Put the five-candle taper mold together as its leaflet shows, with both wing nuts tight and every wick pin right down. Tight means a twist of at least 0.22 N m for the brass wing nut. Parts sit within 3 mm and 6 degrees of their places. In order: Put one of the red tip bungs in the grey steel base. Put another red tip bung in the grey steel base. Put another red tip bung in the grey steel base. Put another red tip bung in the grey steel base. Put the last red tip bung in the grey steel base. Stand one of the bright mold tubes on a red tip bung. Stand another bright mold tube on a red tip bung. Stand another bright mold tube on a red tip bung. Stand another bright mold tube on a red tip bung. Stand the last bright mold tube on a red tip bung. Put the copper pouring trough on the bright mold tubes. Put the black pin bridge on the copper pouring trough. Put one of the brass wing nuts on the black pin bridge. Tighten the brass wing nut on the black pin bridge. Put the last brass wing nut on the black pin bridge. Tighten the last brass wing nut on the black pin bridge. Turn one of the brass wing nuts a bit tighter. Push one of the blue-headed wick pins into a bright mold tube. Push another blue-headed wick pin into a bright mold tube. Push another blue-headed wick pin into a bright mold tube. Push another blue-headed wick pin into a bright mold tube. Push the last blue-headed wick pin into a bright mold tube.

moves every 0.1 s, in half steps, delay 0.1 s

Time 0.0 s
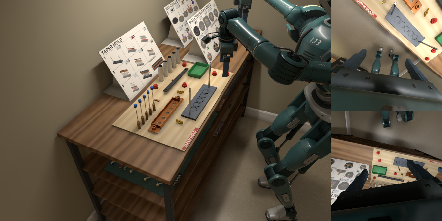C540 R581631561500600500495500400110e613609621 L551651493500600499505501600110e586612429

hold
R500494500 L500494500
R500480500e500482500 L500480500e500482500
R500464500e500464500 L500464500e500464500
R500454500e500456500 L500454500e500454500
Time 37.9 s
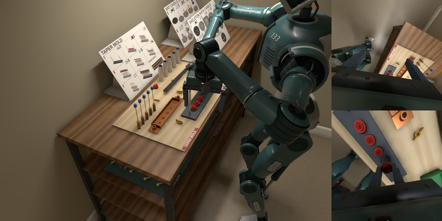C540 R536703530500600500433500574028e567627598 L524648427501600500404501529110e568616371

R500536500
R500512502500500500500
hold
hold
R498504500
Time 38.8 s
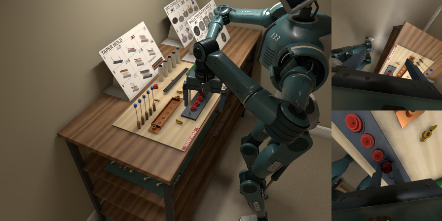C540 R536711530500600500433500574028e566632596 L524648427501600500404501529110e568616371

R500506498
R500504500
R500506500
hold
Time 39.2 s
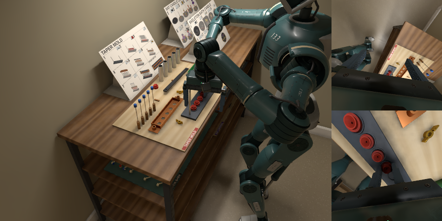C540 R536712530500600500433500574028e566633595 L524648427501600500404501529110e568616371

hold
hold
R498502500
Re497492496
hold
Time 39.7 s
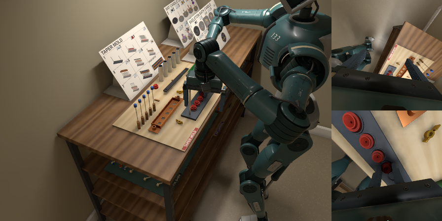C540 R536712530500600500433500574028e566633595 L524648427501600500404501529110e568616371

R500502500
hold
hold
R500502500500500500515
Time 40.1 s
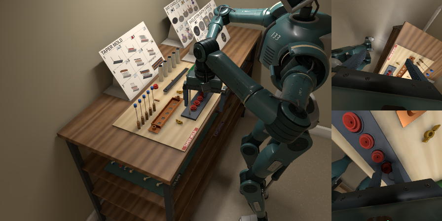C540 R536712530500600500433500574028e565632595 L524648427501600500404501529110e568615371

R500502500500500500512
hold
hold
R500496500
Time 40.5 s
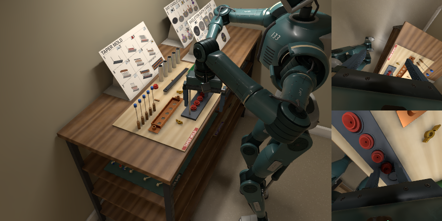C540 R536713530500600500433500574040e565632595 L524648427501600500404501529110e568615371

R498474500
R492454503502494500500
R468452516506474497500
R440460527507454495504
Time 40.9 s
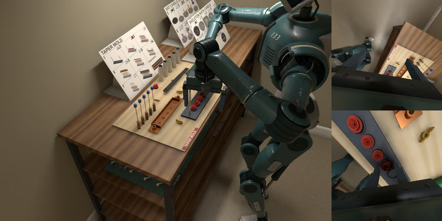C540 R535708531500600500431500573040e565630596 L524648427501600500404501529110e568615371

R425472534509444494500
R423480538511442494500
R423486538513440496500
R421492536512440498500
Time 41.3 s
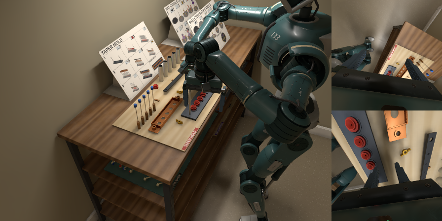C540 R520701537503600508409499542044e562625591 L524648427501600500404501529110e568615371

R421498536512440498500
R421500536514440500500
R421502534513442502500
R421506534513442502500
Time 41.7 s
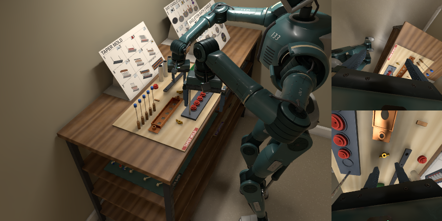C540 R501700546498598519400499492044e557626582 L524648427501600500404501529110e568615371

R421510534513442504500
R420512532511442506500
R422516532511442506500
R424518532511444506500
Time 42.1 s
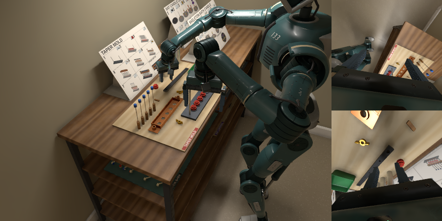C540 R486701552488596524410499456044e555628576 L524648427501600500404501529110e568615371

R436516526509454506500
R453514519507466507500
R473508511505480505500
hold
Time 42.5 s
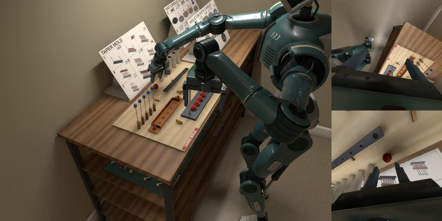C540 R471705558475594524431500427044e554633568 L524648427501600500404501529110e568615371

hold
hold
R500512498498500500500
R500526498
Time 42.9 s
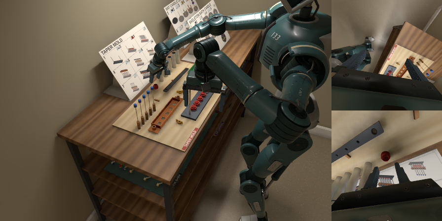C540 R471705558474594524432500426044e554633568 L524648427501600500404501529110e568615371

R500538498
R500542500
R500534500
R500520500
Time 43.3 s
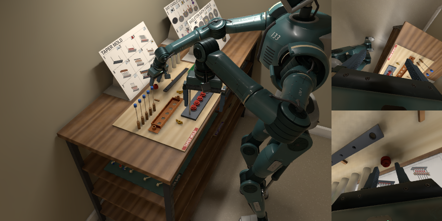C540 R471712558474594523432500426044e554638565 L524648427501600500404501529110e568615371

R500508500
hold
hold
R500500500500500498474
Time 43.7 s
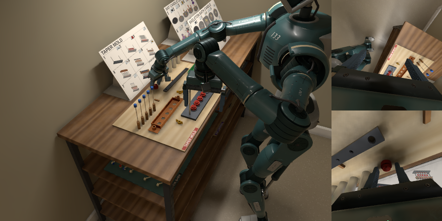C540 R471715558474594523433500426044e554640564 L524648427501600500404501529110e568615371

hold
hold
hold
hold
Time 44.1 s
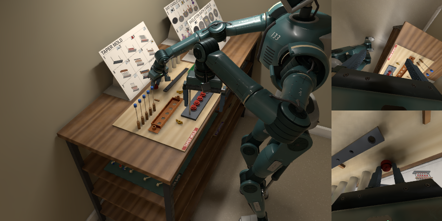C540 R471715558475594523433500426029e554640563 L524648427501600500404501529110e568615371

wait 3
R500494500
R504484497
R523474494500508500500
R549468487500516500500
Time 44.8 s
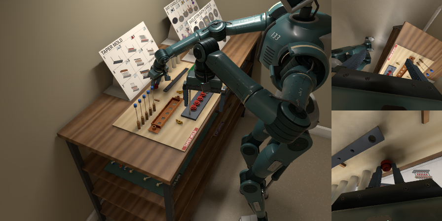C540 R471713558475594523432500426029e554639565 L524648427501600500404501529110e568615371

R574460483500524500500
R591456478500530498500
R599456476500532498500
R601460474500534498500e515452540 Le500500500
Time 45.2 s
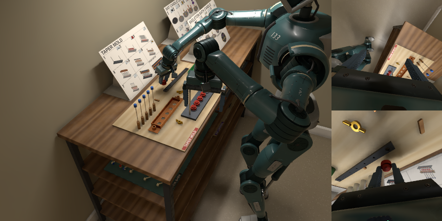C540 R486705554478594527421500438029e557628579 L524648427501600500404501529110e568615371

R601466474500534498500
R603470474500534498500
R605474473500534498500
R607478473500536498500
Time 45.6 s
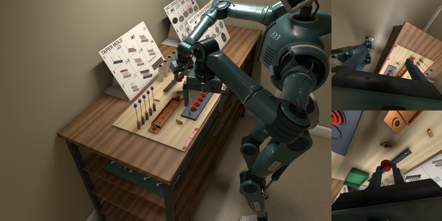C540 R508698549486594531409499459029e560620587 L524648427501600500404501529110e568615371

R607484471500536498500
R605492471502534498500
R589522476502530498500
R569552480500524498500
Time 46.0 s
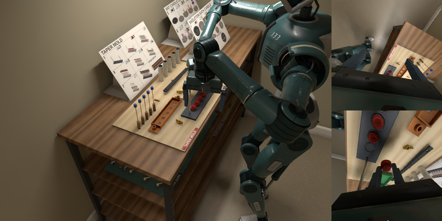C540 R533694543495594534401500487029e562619590 L524648427501600500404501529110e568615371

R540568487500514498500
R515564495
R502540500
R500514500
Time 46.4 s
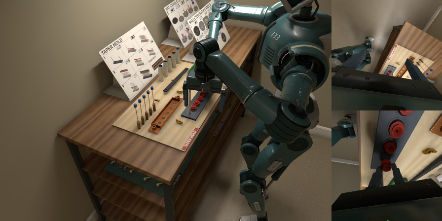C540 R541707541499594534400501495029e561625589 L524648427501600500404501529110e568615371

hold
hold
R500506500
R498512500
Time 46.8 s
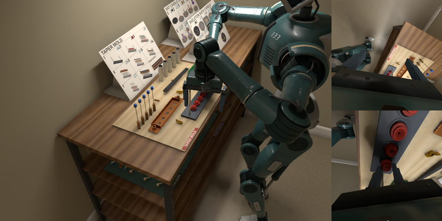C540 R541708541499594534400501495029e561626588 L524648427501600500404501529110e568615371

R498512500
R500508500
R500508500
R500506500
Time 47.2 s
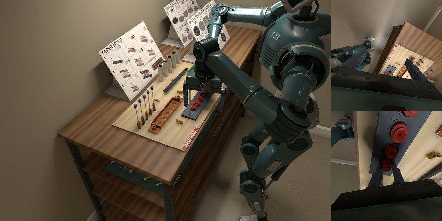C540 R540711541499594534400501495029e561628588 L524648427501600500404501529110e568615371

R500506500
R500506500
hold
R500506500
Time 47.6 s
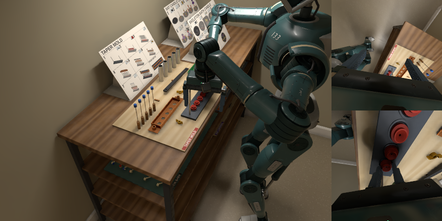C540 R540711541499594534400500495029e561628588 L524648427501600500404501529110e568615371

hold
hold
R500502500500500502514
R500502500500500500511
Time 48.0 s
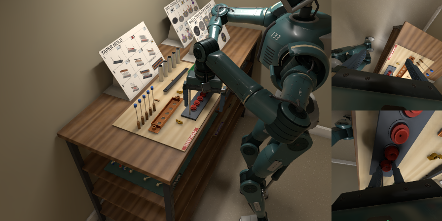C540 R540712541499594534400501495029e561629588 L524648427501600500404501529110e568615371

hold
R500498500500500500500
R500494500
R500472500
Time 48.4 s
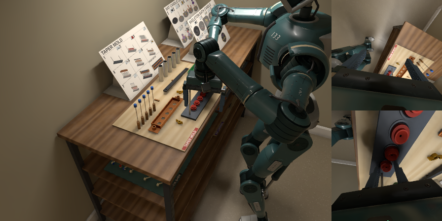C540 R541712541499594534400501495040e561629588 L524648427501600500404501529110e568615371

R500446500e502462510
R500418500e506444511
R500400500
R500392500
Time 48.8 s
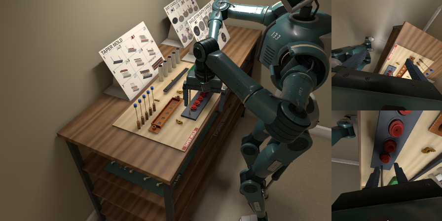C540 R540698541498594534400500495040e562618590 L524648427501600500404501529110e568615371

R498392502
R494396513498500498500
R489408528
R476446557494500499500
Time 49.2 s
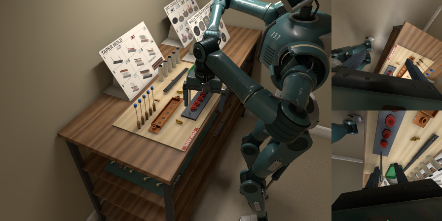C540 R540678542499594533400500495040e565609593 L524648427501600500404501529110e568615371

R464484584490500500500
R460510596490500500500
R460520596490500500500
R462524596490500500500
